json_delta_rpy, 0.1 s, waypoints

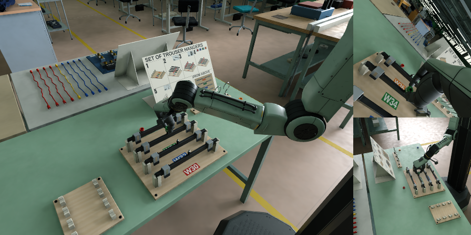R 574 94 121, -5 -17 -98, 95 -31 1, 7, tips 20 37 148, 21 72 150, 8 54 76, -14 51 68. Base. Camera 177 621 709, 43 -64 -63, -82 -57 2

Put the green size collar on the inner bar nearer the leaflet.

{"arm": {"position": {"x": 0.7, "y": 0.3, "z": -12.3}, "rotation": {"roll": 0.2, "pitch": 0.5, "yaw": -0.5}, "grip": 0.00, "thumb": {"thumb_x": 0.6, "thumb_y": 9.0, "thumb_z": -2.4}, "index": {"index_x": 1.9, "index_y": -9.9, "index_z": -3.0}, "middle": {"middle_x": -0.1, "middle_y": -1.2, "middle_z": 0.8}, "ring": {"ring_x": 0.0, "ring_y": 0.0, "ring_z": -0.1}}}
